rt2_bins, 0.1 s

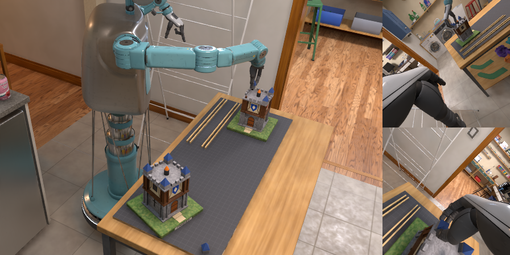R 633 -72 211, -4 -7 -100, 54 84 -8, 19, tips 15 29 124, 25 62 126, 6 64 126. L 288 392 234, 0 0 -100, -92 39 0, 64, tips 15 8 124, 15 -100 126, 6 -43 74. Base. Camera 135 -1647 1059, 11 81 -57, 99 -9 7

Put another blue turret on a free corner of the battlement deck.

0 128 128 126 128 128 128 243 128 128 128 128 128 128 128 128 128 128 128 128 128 128 128 85 128 128 128 128 128 128 128 128 128 128 128 128
